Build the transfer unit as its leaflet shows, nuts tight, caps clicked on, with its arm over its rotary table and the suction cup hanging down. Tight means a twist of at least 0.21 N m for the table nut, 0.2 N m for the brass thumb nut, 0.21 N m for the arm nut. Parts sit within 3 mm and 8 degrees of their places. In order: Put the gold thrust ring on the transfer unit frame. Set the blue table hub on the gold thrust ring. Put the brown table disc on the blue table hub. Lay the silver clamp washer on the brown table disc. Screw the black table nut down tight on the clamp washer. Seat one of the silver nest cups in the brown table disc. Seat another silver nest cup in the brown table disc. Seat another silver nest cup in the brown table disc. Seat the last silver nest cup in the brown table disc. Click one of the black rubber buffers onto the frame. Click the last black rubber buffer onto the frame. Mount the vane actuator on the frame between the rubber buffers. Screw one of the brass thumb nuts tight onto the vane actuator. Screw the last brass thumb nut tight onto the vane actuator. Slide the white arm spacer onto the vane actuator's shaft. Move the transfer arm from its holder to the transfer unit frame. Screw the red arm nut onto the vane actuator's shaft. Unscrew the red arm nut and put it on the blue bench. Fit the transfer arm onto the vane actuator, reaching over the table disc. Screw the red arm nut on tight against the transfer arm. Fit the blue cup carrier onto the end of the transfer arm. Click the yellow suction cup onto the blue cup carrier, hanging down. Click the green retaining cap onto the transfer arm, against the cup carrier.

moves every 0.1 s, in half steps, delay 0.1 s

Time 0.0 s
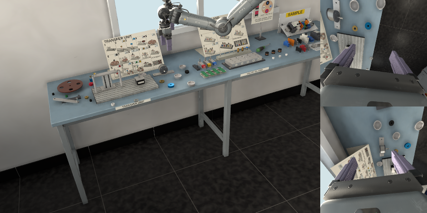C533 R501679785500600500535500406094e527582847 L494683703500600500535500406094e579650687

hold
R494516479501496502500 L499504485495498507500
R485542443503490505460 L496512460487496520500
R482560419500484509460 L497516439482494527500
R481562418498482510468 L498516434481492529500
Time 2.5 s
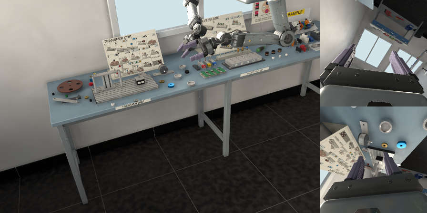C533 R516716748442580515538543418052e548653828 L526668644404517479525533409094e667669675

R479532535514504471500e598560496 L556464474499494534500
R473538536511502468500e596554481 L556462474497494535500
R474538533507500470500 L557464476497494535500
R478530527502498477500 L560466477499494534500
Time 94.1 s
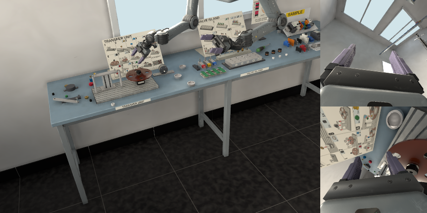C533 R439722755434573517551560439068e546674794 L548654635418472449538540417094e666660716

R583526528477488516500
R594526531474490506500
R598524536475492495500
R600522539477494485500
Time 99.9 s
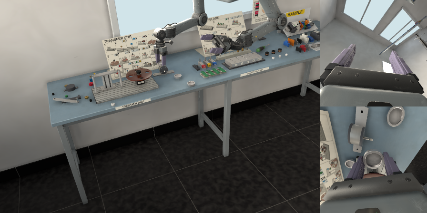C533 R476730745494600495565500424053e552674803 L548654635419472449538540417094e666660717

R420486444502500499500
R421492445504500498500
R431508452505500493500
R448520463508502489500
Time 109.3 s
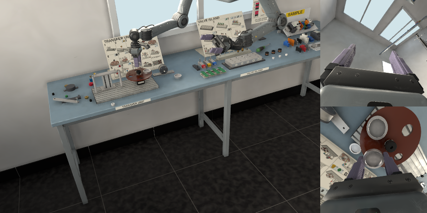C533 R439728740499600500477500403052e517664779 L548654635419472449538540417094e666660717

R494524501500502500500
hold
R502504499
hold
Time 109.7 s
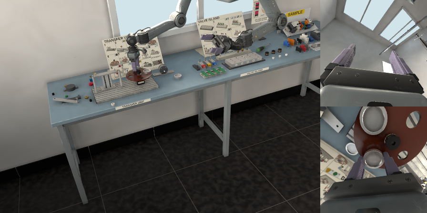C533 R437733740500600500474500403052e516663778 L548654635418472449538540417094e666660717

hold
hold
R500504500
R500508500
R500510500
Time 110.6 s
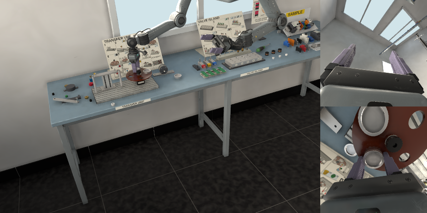C533 R437736740500600500475500403052e516663777 L548654635418472449538540417094e666660717

hold
R500500500500500500510
R500500500500500500509
hold
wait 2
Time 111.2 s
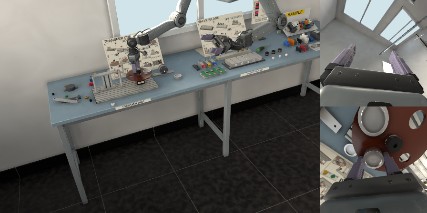C533 R437736740500600500475500403062e516663777 L548654635418472449538540417094e666660717

hold
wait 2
R500476500
R503454501
R514450502
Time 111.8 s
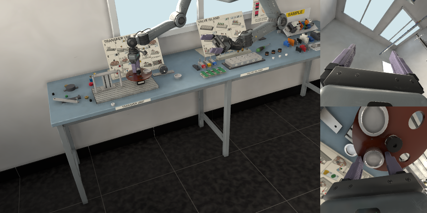C533 R437733740500600500474500403061e516664778 L548654635418472449538540417094e666660716

R536458505499498498507
R565470510
R589484514
R602500512504500498500
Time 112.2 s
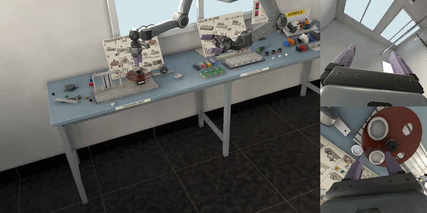C533 R447724741500600500475500403066e525669788 L548654635418472449538540417094e666660716

R605508508506500499500
R604516506507500501500
R603524505508502503500
R599532502506502504500
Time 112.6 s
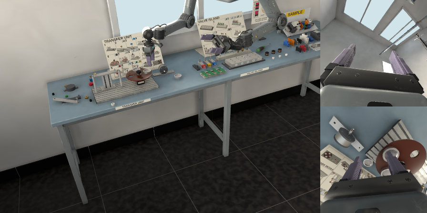C533 R470726743499600504475504403068e536673801 L548654635418472449538540417094e666660716

R596538499504502504500
R591546499
R588554501501500502500
R586558502496500500500
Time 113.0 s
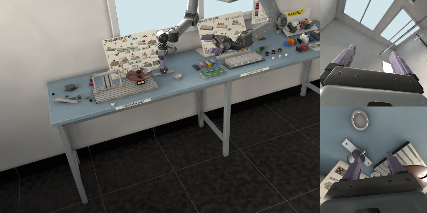C533 R490735743496600507474506404068e545674809 L548654635418472449538540417094e666660716

R583558505492500497500
R569548508491500496500
R548536507493498495500
R527522505496498496500
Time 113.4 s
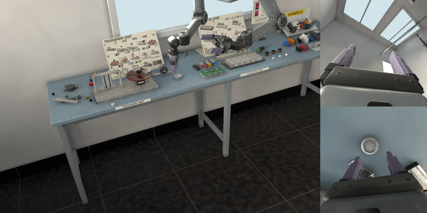C533 R507747744498600502474501403068e563673809 L548654635418472449538540417094e666660717

R513512503
R504504500
hold
hold
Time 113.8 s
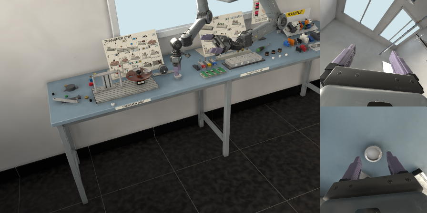C533 R510749745500600500475500403068e565672808 L548654635418472449538540417094e666660717

hold
R499516503
R499532503
R501536502
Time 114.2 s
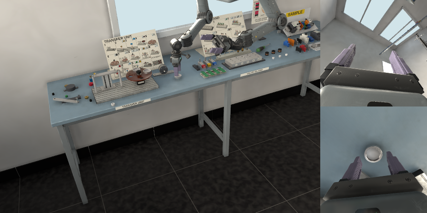C533 R509753745500600501475501403068e567672806 L548654635418472449538540417094e666660717

R500530500
R500522500
R500512500
hold
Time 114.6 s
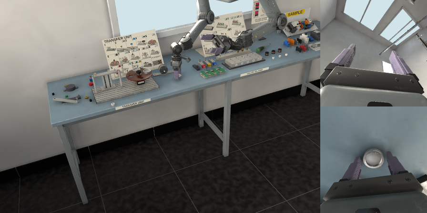C533 R509758745500600501475501403068e568672803 L548654635418472449538540417094e666660717

R500502500
R500500500499500498460
R500500500499500498460
R500500500500500500460
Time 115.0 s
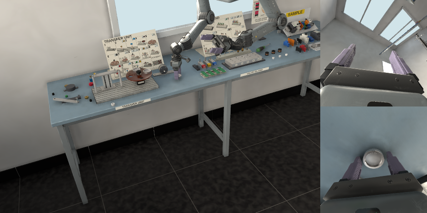C533 R509758745500600500475500403068e569672803 L548654635418472449538540417094e666660717

hold
R500500500500500500460
R500500500500500500490
R500500500500500500490
R500500500500500500490
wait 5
R487474497
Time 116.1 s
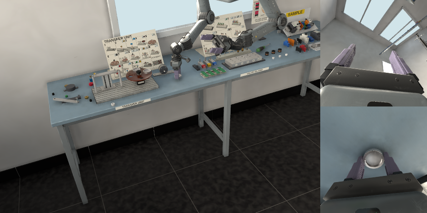C533 R509758745500600500475500403053e568672803 L548654635418472449538540417094e666660717

R471446492
R445436485501498497500
R428436476
R416438466501500497500
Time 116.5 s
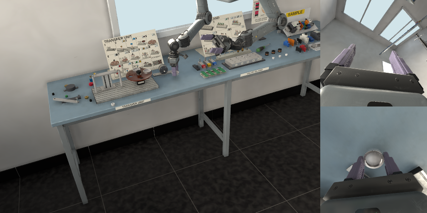C533 R501747743501600501475501403053e558674803 L548654636418472449538540417094e666660717

R415442460
R417446454502502499500
R417448450505502502500
R415452446504502504500
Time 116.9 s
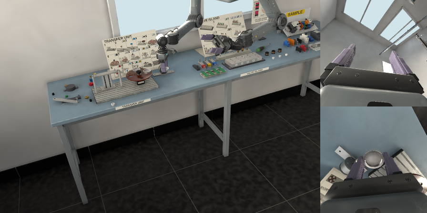C533 R483735734502600502475502403053e540673794 L548654635418472449538540417094e666660717

R415456446504502504500
R415464446503502505500
R410474444
R409492447496500502500
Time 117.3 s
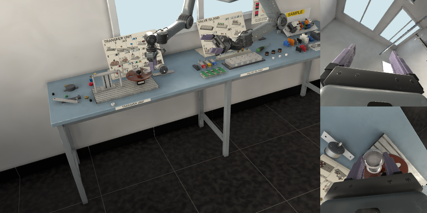C533 R464726722499600505473505404053e524667780 L548654635419472449538540417094e666660717

R414508449493498499500
R439526463493498499500
R466538477493498499500
R487536493
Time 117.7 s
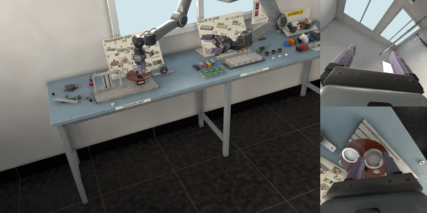C533 R448729712500600501474501403053e516658765 L548654635419472449538540417094e666660717

R497522499
R500510500
hold
hold
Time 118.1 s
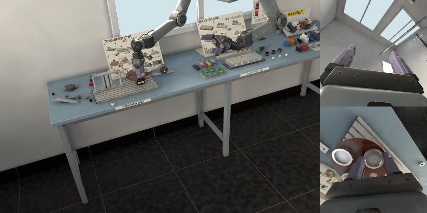C533 R447733711500600500474500403053e516658764 L548654635418472449538540417094e666660717

hold
R501504502
R499508503
R499510503
R500510500
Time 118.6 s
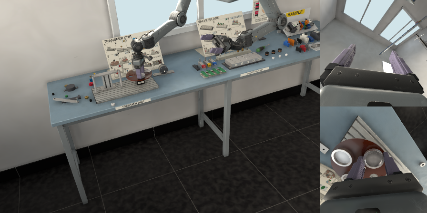C533 R447734712500600500474500403053e516657764 L548654635418472449538540417094e666660717

R500512500
R500510500
hold
hold
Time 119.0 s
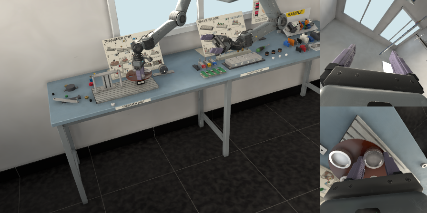C533 R447736712500600500474500403053e515657764 L548654635418472449538540417094e666660717

R502502499500500500510
R502502499500500500508
hold
hold
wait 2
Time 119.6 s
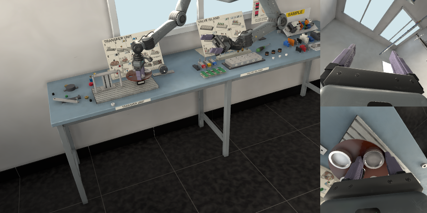C533 R447736712500600500474500403061e515657764 L548654635418472449538540417094e666660717

hold
hold
R498474501
R497452504500502500500
R496448518501508502500
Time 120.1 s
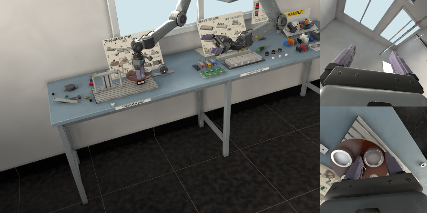C533 R447731712500600500474500404061e516658765 L548654635418472449538540417094e666660716

R494454537503514501507
R489468563503524501500
R484478584502532504500
R484492593502536504500
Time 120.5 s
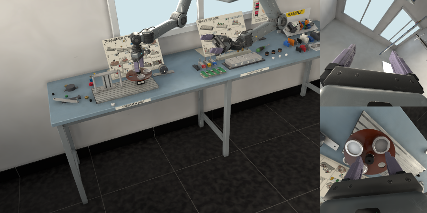C533 R445723725498600501458500409068e517663775 L548654635418472449538540417094e666660716

R485500590502536504500
R485504586504536503500
R486510583504536504500
R486516580504536504500
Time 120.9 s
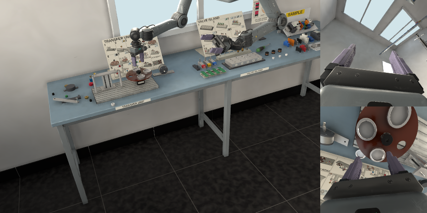C533 R441724744495600504434500424068e519667785 L548654635418472449538540417094e666660716

R491522576504536504500
R494534563502536504500
R501548551500536500500
R512568532496534497500
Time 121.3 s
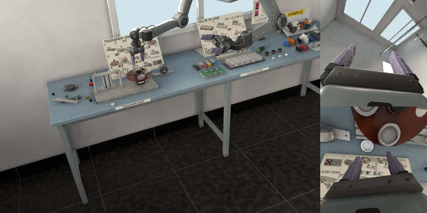C533 R440732758496600506416500446068e521668788 L548654635418472449538540417094e666660717

R517578521494532496500
R521572507491526496500
R520554499492518497500
R513534498495510498500
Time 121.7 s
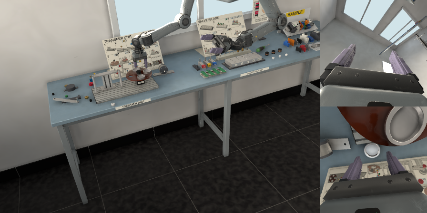C533 R444747761499600501407500463068e525668780 L548654635418472449538540417094e666660717

R508518498
R502506499500502500500
hold
hold
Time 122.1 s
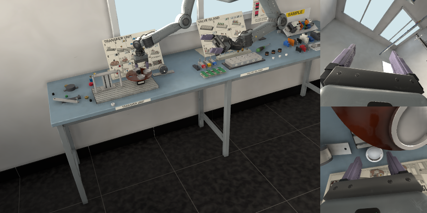C533 R445749760500600500406500465068e525667779 L548654635418472449538540417094e666660717

R496516502
R495532503
R496536500
R497530499
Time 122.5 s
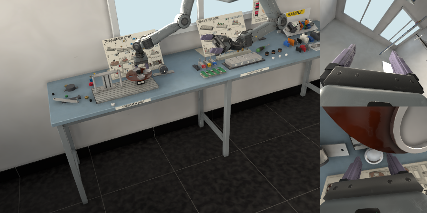C533 R444755761500600500406500465068e523666777 L548654635418472449538540417094e666660717

R500522500
R500512500
R500504500
hold
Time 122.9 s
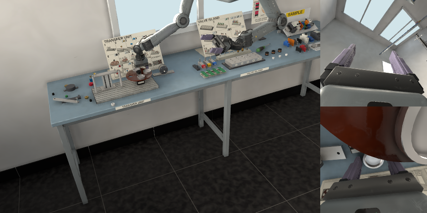C533 R444758761500600500406500465068e522665777 L548654635418472449538540417094e666660717

R500500500500500500460
R500500500500500500460
R500500500500500500460
hold
R500500500500500500460
R500500500500500500460
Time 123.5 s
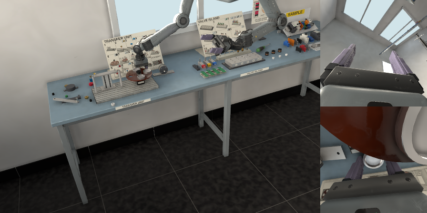C533 R444758761500600500406500465053e522665777 L548654635418472449538540417094e666660717

R500500500500500500490
R500500500500500500490
R500500500500500500490
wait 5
R500476500
R498448501498498501500
R488432499495492498500
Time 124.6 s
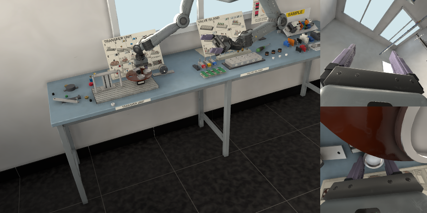C533 R444754761500600500406500465052e524667778 L548654635418472449538540417094e666660717

R478426500492484497500
R461416493491478496500
R455416482493474495500
R451422464499470494500
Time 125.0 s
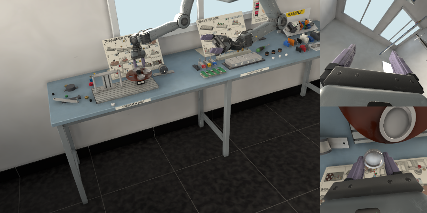C533 R438737760502600494412499453052e519666781 L548654636418472449538540417094e666660716

R454434447504468496500
R457456432506468499500
R464478424505468502500
R475494423504466503500
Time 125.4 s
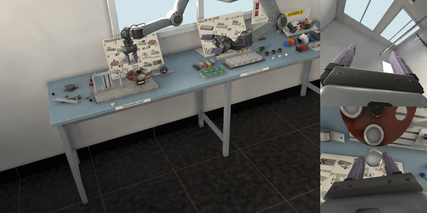C533 R428725747505600499426503433052e506657776 L548654635418472449538540417094e666660717

R485502425502464504500
R495508431500464504500
R500510437500464504500
R505514446498464505500
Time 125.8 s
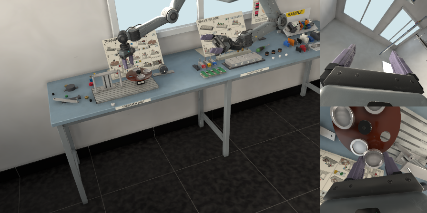C533 R426726731503600502446503416052e502651768 L548654635419472449538540417094e666660717

R507516452497464504500
R510522462496468502500
R508524471496474502500
R506522486498484501500
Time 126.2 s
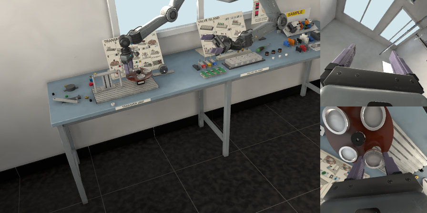C533 R427730722500600501469501405052e501648765 L548654635419472449538540417094e666660717

R502516495
R499508498
hold
hold
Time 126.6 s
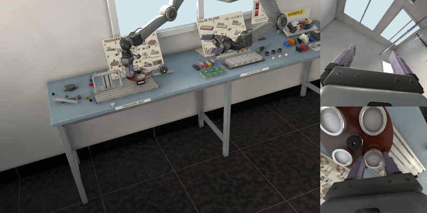C533 R428733720500600500474500403052e500647764 L548654635418472449538540417094e666660716

hold
R501504502
R499510503
R499512503
R498510501
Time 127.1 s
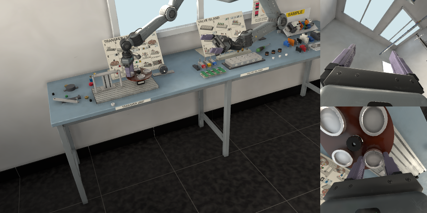C533 R428735721500600500474500403052e500646764 L548654635418472449538540417094e666660717

R500510500
hold
hold
hold
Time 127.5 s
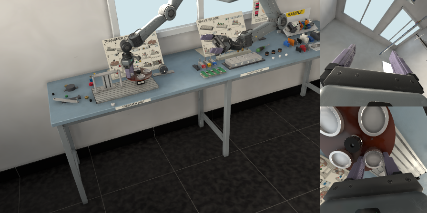C533 R428736721500600500474500403052e499645763 L548654635418472449538540417094e666660717

hold
R501502502
R499502503
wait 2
R501502502500500500510
R501502502500500500509
hold
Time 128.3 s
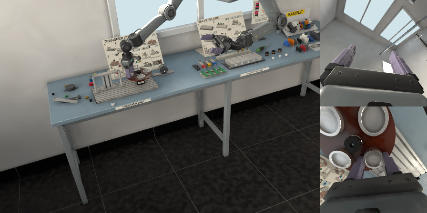C533 R428736721500600500474500403052e499645763 L548654635418472449538540417094e666660717

hold
hold
hold
hold
hold
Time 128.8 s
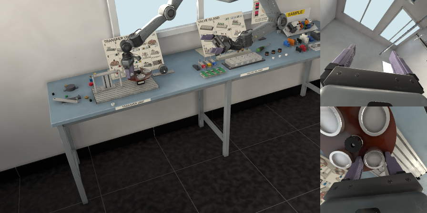C533 R428736721500600500474500403061e499645763 L548654635418472449538540417094e666660716

hold
hold
R499498498
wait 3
R502478499
R505456497499500498500
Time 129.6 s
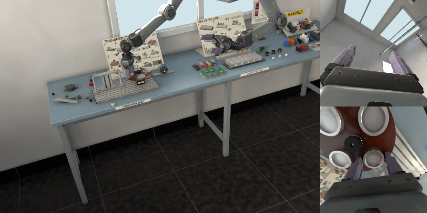C533 R428736721500600500474500403061e500647764 L548654635418472449538540417094e666660716

R521452488497502490500
R537456479496504484500
R540462478496504482500
R538474481495504485500
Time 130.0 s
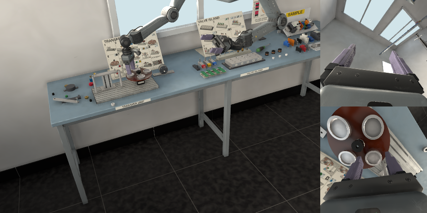C533 R433725718508600498472500404061e504650764 L548654635418472449538540417094e666660716

R522482487497504490500
R512490492499502494500
R505496497
hold
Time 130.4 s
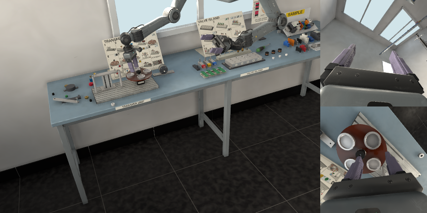C533 R438722715514599495470500405061e506650763 L548654635418472449538540417094e666660716

hold
hold
hold
B505497502
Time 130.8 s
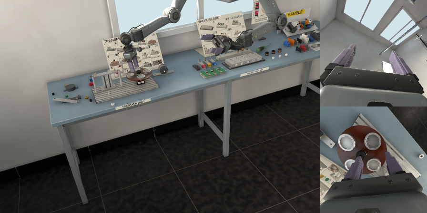C533 R438722715514599495470500405061e506650763 L548654635418472449538540417094e666660717

B513493506
B523487511
B532483516
B540479519
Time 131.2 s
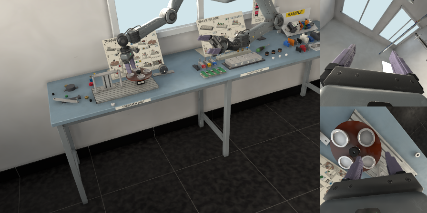C533 R429722709515599496473500404061e495650759 L542654633420472447541540418094e657660717

B547475522
B552472525
B555470527
B557470527
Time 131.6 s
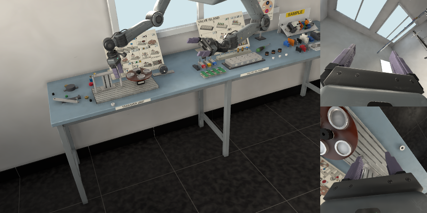C533 R408722693515599497480500402061e470650748 L526654626424472441547540421094e635660718

B559469528
B558470528
B555471526
B550473524
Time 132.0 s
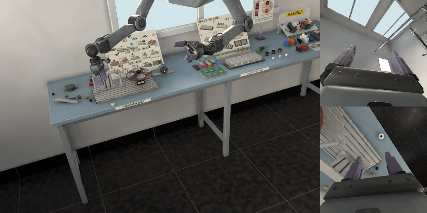C533 R386722673515599498489500401061e443650733 L509654616429472435553540425094e610660717

B545476522
B538480519
B530484515
B521488510
